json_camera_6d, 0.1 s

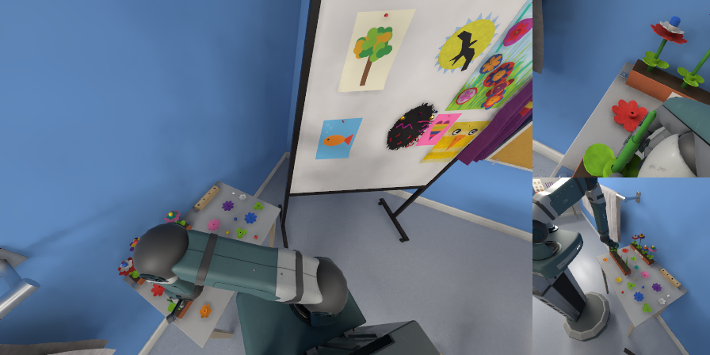R -370 518 734, -8 87 48, -84 -32 44, 6, tips 17 32 106, 18 61 109, 7 45 64. Base. Camera 962, 0 -67 -74
{"arm": {"position": [-0.370, 0.518, 0.734], "rotation": [-0.537, 0.366, -0.760, -0.840, -0.317, 0.440], "gripper": 0.006, "thumb": [0.017, 0.032, 0.106], "index": [0.018, 0.061, 0.109], "middle": [0.007, 0.045, 0.064]}, "base": [0.000, 0.000, 0.000]}

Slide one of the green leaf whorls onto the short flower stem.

{"arm": {"position": [-0.370, 0.518, 0.734], "rotation": [-0.537, 0.366, -0.760, -0.840, -0.315, 0.442], "gripper": 0.008, "thumb": [0.017, 0.030, 0.106], "index": [0.018, 0.063, 0.108], "middle": [0.007, 0.045, 0.064]}, "base": [0.000, 0.000, 0.000]}
